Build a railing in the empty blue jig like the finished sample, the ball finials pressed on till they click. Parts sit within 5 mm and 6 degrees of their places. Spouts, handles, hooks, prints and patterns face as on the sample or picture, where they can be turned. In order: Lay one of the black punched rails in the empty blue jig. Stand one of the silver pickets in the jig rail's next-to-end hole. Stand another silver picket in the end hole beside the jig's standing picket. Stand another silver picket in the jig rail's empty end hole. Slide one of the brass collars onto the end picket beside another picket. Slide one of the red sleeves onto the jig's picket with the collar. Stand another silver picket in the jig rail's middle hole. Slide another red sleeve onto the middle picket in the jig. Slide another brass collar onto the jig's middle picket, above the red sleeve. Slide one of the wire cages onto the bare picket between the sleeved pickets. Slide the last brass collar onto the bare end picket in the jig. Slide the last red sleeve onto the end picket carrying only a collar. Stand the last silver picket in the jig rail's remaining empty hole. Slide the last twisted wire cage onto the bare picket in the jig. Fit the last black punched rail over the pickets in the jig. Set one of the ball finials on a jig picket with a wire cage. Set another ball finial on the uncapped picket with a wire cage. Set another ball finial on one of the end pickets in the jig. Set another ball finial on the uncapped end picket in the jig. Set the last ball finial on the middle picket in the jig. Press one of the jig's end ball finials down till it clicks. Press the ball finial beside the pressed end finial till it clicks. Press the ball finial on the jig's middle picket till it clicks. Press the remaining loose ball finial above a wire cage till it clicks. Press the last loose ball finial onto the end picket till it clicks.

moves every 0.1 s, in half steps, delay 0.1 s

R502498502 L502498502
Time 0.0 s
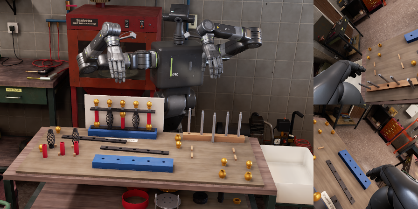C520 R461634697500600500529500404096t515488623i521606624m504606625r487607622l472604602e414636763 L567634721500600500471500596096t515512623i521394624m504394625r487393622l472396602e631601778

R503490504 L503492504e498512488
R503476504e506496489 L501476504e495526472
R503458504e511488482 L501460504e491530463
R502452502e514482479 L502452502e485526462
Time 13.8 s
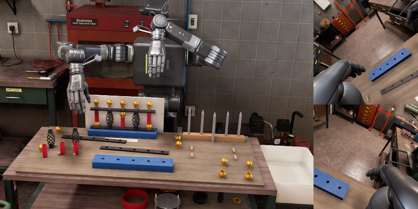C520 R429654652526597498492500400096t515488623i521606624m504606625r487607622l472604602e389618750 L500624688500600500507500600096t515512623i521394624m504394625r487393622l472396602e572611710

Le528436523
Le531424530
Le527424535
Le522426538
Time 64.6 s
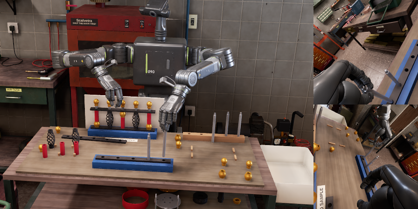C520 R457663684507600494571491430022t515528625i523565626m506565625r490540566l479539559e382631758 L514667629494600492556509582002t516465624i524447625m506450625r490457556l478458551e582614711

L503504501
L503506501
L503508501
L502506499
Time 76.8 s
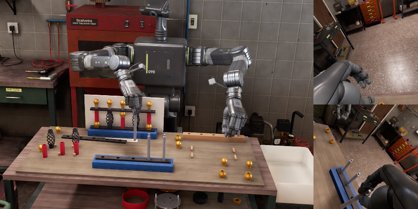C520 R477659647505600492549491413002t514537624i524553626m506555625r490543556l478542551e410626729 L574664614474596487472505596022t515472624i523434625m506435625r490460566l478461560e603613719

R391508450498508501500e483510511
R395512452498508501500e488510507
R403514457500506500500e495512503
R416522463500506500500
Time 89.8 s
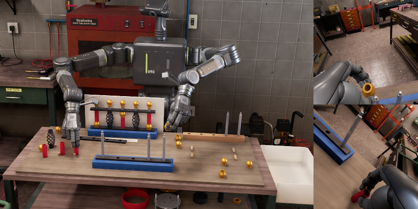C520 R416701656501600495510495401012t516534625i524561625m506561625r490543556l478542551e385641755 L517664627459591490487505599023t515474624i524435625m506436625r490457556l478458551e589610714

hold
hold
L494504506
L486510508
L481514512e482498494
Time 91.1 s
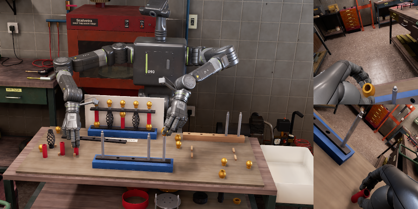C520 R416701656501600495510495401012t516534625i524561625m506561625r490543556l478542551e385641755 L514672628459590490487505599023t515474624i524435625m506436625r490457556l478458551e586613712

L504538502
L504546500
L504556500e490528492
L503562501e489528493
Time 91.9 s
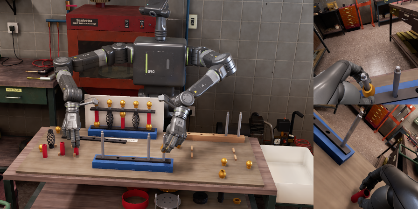C520 R416701656501600495510495401012t516534625i524561625m506561625r490543556l478542551e385641755 L514692628459591490487505599023t515474624i524435625m506436625r490457556l478458551e584624710

Rt500511497i499494498r500501500 L502538503
L501520502
Lt503488497i498507498m500503499
hold
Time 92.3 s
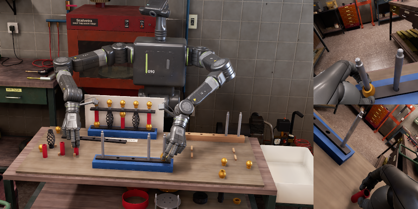C520 R416701656501600495510495401012t515533625i524560625m506561625r490543556l478542551e385641755 L514699628458590490487505599023t516474624i524435625m506436625r490457556l478458551e583628710

hold
hold
Lt501491498i499506499
R503494501 L504496502t500497500i500502500m500501500
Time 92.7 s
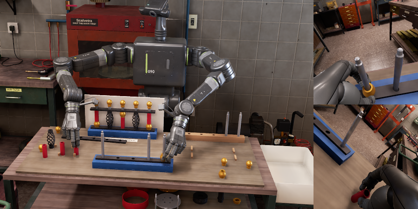C520 R416701656501600495510495401012t515533625i524560625m506561625r490543556l478542551e385641755 L514699628459591490487505599023t517474624i523434625m506436625r490457556l478458551e583628710

R503478501 Lt500501500i500499500m500499500
R506460501t502512496 L504492502t500501500m500498500
R518440498 L501476502t500501500i500498500m500498500e494482499
R536428494 L501454502t500502500i500497500m500497500
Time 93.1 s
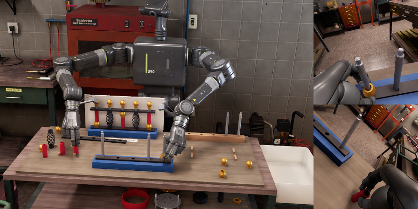C520 R416697656501600494510494401012t516533625i524560625m506561625r490543556l478542551e384639755 L514699628459591490487505599027t516476625i523433626m506434625r490457556l478458551e583627710

R562420483 L501424502t500505500i500494500m500493500r500501501l500501501
R580422476 L503408505t499507500i500492500m500491500r500501502
R596424473 L502390503r500502506l501502505e511446510
R601428473e547468440 L504390502m500496500r500501504l501501504e507446512
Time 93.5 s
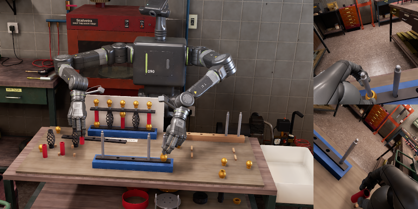C520 R428683652501600494510494401012t516533624i524560625m506561625r490543556l478542551e389635747 L514685628459590490487505599040t516481625i523426626m506426625r490458557l478459552e585618711

R602434472 L506404506r500501506l501501506e507452512
R601436470 L512422511r500501505e513460513
R606438469 L533440527502500499500l501501503
R608440468 L557454542501500497500l500500502
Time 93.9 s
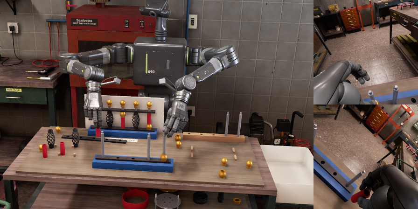C520 R447671646501600495510495401012t516533624i524560625m506561625r490543556l478542551e400629736 L515668629459591490487505599044t515483625i523424626m506424625r490459564l479461558e589609714

R610442469 L579464559501500494500r500500501l500500501
R609446470 L591472571500500493500
R611450471e593468449 L597478576501500490500e591474559
R610452469e601466454 L598482578500500488500e590480564
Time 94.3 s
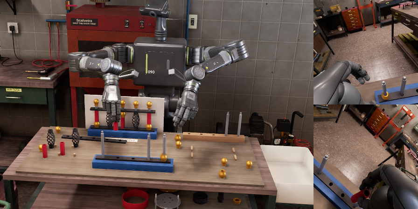C520 R467661640500600495510495401012t516533624i524560625m506561625r490543556l478542551e416624726 L530662640462592490487505599044t515483625i523424626m506424625r490460566l479461559e605604724

R612456468e610470457 L598486578500500488500e586486569
R609464467e616478463 L598490578500502488500e583498573
R612472468e623480471 L598494578502500487500
R609478467 L598496578500500486500e581526577
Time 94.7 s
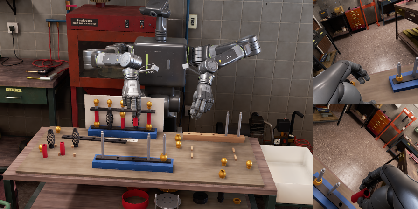C520 R488653633500600495510495401012t516534624i524560625m506561625r490543556l478542551e437619718 L549660654469594490488507599044t515483625i523424626m506424625r490460566l479461559e622603738

R598494472t500511497 L597498576500500486500e579544578
R580504476 L598500578500500486500e574546586
R554518485 L595504577502500487500
R531520490 L594504578502500487500
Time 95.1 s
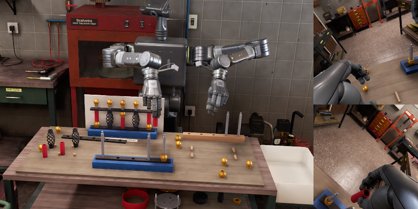C520 R508653627500600495510495401012t515533625i524560625m506561625r490543556l478542551e457618717 L571660670478597489488508599044t515483625i523424626m506424625r490460566l479461559e636611754

R511516498 L594506578502500487500
L595508577502500487500
L595512577502500487500
L593518574500500488500
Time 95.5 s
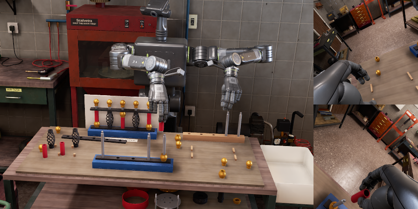C520 R510656627500600495510495401012t515533625i524560625m506561625r490543556l478542551e460620717 L587662683485598490488509599044t515483625i523424626m506424625r490460566l479461559e645625773

L588524570501500490500
L576528561
L554530544502500496500
L531530528501500497500
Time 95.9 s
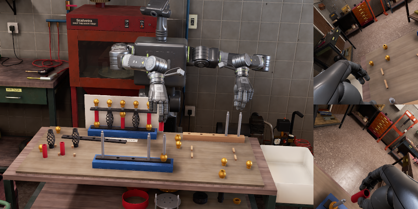C520 R510656627500600495510494401012t515533625i524560625m506561625r490543556l478542551e460620717 L604666695490599490488509599044t515483625i523424626m506424625r490460566l479461559e647641791

L513520513
hold
hold
hold
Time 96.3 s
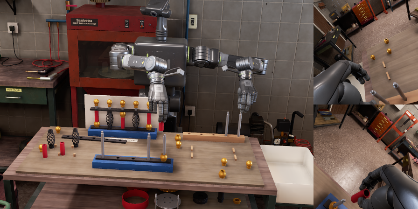C520 R509656626500600495510495401012t515533625i524560625m506561625r490543556l478542551e460620717 L607670697491599490489509599044t515483625i523424626m506424625r490460566l479461559e646643793

hold
hold
L497496502
R497496502 L494496501
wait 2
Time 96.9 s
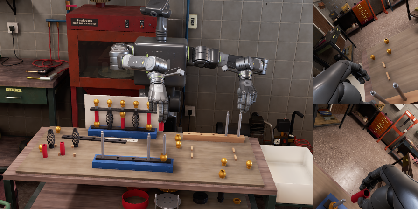C520 R509656626500600495510495401012t515533625i524560625m506561625r490543556l478542551e460620717 L606670697491599490488509599044t515483625i523424626m506424625r490460566l479461559e646643793

hold
R507504507 L498510504t500497500i500503500m500502500
R516510514 L499522503t500494500i500506500m500505500
R522514517 L499536503
R518512514 L501540502t500495500i500506500m500505501
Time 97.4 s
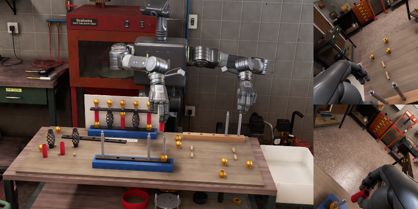C520 R511657628500600494510494401012t515533625i524560625m506561625r490543556l478542551e460620717 L606673697491599490489509599036t515479625i523428626m506427625r490460566l479461559e646643794

R511512510 L499536503t500495500i500506500m500505500
R501512506 L498526501t500495500i500506500m500505500
R497514502 L498514501t500495500i500506500m500506500
R497518502 Lt499495500i500506500m500505500
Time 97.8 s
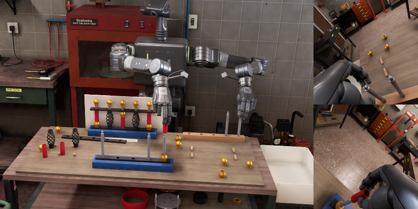C520 R514660629500600494510494401012t515533625i524560625m506561625r490543556l478542551e460622716 L606680697491599490489509599024t516473625i523435626m506433625r490460566l479461559e646643795

R497520502 Lt499495500i500506500m500505500
R498522504 Lt500495500i500506500m500506500
R497528502 Lt500494500i500506500m500505500
R498538501 Lt500494500i500507500m500506500
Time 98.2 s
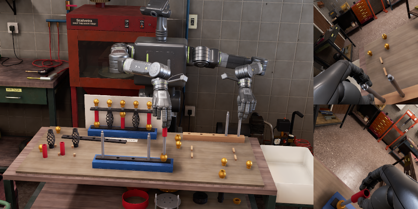C520 R514664629500600495510495401012t515533625i524560625m506561625r490543556l478542551e459624716 L607680697491599490489509599011t515467625i524442626m506440626r490460566l479461559e646643795

R498546501 Lt500494499i500506499m500506499
R500552500 Lt500499499i500502499m500506500
R498558501 L497498502t501496499i499504499m500501500
R498558501 Lt502492498i499506498m500500499
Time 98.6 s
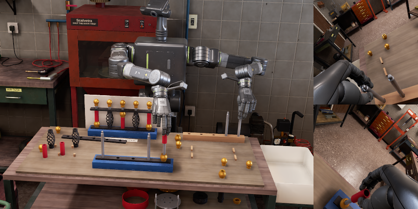C520 R514675628500600495510495401012t515533625i524560625m506561625r490543556l478542551e459630716 L607680697491599490488509599005t514466625i524445626m506447626r490460566l479461559e646643795

R498552504 Lt502488497i498508498m500501498r500500497l500500497
R498538504 Lm500503498l501500497
R498520504 Lt502490497r500500497
Li498508497r500500497l501499498
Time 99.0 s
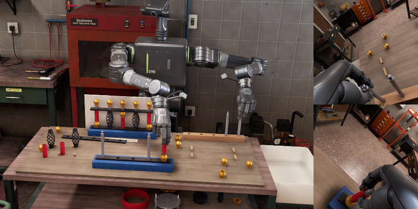C520 R514683629500600495510495401012t515533625i524560625m506561625r490543556l478542551e459635716 L606680697491599490488509599003t514463625i524446627m506446625r490460563l479461557e646643795

Ll500500498
hold
Lr500500497l500500498
Rt501506498i500497499m500497499 L498488501
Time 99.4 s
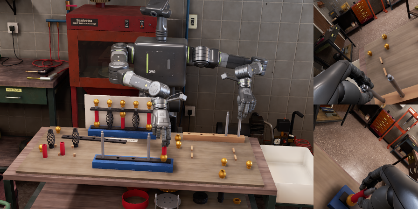C520 R514684629500600495510495401012t515533625i524560625m506561625r490543556l478542551e458635716 L606680697491599490488509599002t514463625i525446626m506446625r490460561l479461555e646643795

R498496501t500501500i500499500m500499500 L498472501
R498494501t500499500i500501500m500501500 L497454502t503490497r500499498l500499498
Rt500499500i500502500m500502500 L496442500
R498482504t500498500i500503500m500503500 L482442494
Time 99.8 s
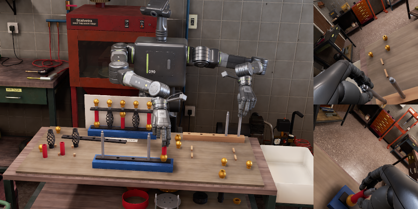C520 R514684628500600495510495401016t515531625i524561625m506562626r490543556l478542551e459635716 L606674697491599490488509599002t514463625i525446626m506446625r490459557l478459552e646642794

R498464504t500498500i500503500m500503500 L464446484t503489497i497509497r499499499l500499499
R497442502t500492500i500508500m500508500r500498503l500499503 L441456473500502500500t504488496m500504498
R497428502t500487500i500513500m500512500r500499503e508458497 L421462460t504487496r499499499
R488426503t500487500i499513500m500512500r500498506l501498506e496456500 L407468452500504500500r500498499
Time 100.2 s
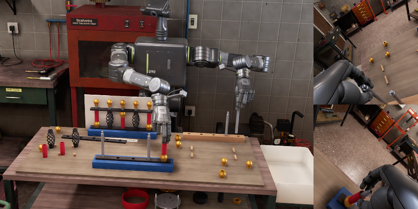C520 R514675629501600494510494401032t515524625i524570625m506571626r490542558l478541553e458630716 L597665692491599490489509599002t514463625i524446627m506446625r490458556l478458551e647633783

R472436508 L396474447i497510496
R443450510500502500500l500500503 L392476447500504500500e465406390
R412466514i500501500r500500502l500500502 L390482448500504500500
R388476518502504499500r500500502l500500502 L389480447498504501500
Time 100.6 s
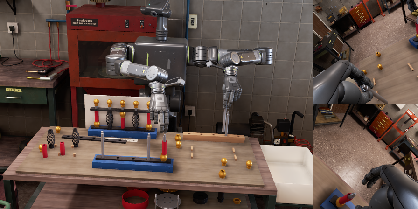C520 R507666629500600494510494401047t515516625i523578625m506578626r490541563l478540557e449625716 L580662683490599491491508599002t514463625i524446626m506446625r490457556l478458551e641616762

R376482521r500500502e390494517 L390484448498506501500
R373490523500504500500r500500502e388494528 L389486447
R373494523500504500500 L393490446500506500500
R373500523500506500500 L393490446
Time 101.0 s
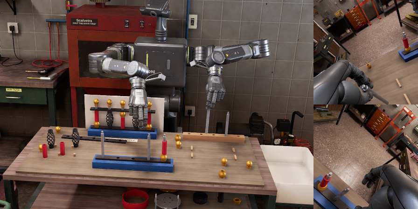C520 R484663633500600494507494400048t515515625i523578625m506578626r490541565l478540559e427624721 L559659672490599491494509599002t514463625i524446626m506446625r490457556l478458551e627604742

R370506522502506499500 L392494447500506500500
R370506522500506500500 L391494446497506499500
R372508521500506500500e420506545 L391494446497506499500e401484432
R373510520 L392496447498504501500e398490439
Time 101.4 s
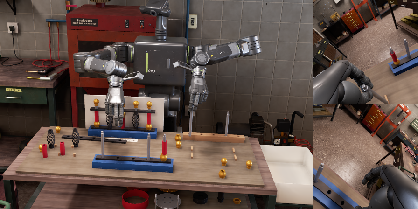C520 R460664636500600494503494400048t515515625i523578625m506578626r490541566l479540559e410626729 L539659661490599491499508600002t514463625i524446626m506446625r490457556l478458551e610601727

R373512520500506500500 L393496449498504501500e397496444
R374514522500506500500 L392498447498506501500e395504448
R374518522500506500500 L393500446e393510453
R376522521503506501500 L395506445498504501500e389518458
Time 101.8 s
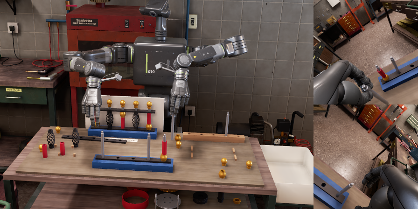C520 R436667640500600494500494400048t515515625i523578625m506578626r490541566l479540559e398628738 L518659651490599492502509600002t514463625i524446626m506446625r490457556l478458551e590601717

R376522521500506500500 L393506446498504501500e385524463
R379526521500506500500 L396510447498504501500e385532470
R379530521 L400512449498504501500e385538478
R381536520500504500500 L408516451498504501500e387544485
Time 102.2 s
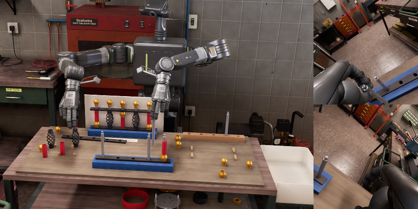C520 R412672644500600495496495400048t515515625i523578625m506578626r490541566l479540559e389631747 L497661640489599492504508600002t514463625i524446626m506446625r490457556l478458551e568606711

R385540520500504500500 L422520459
R394548519501504502500 L442522468
R408552515501504502500 L464522480e444546497
R432552512 L484516489e466540495
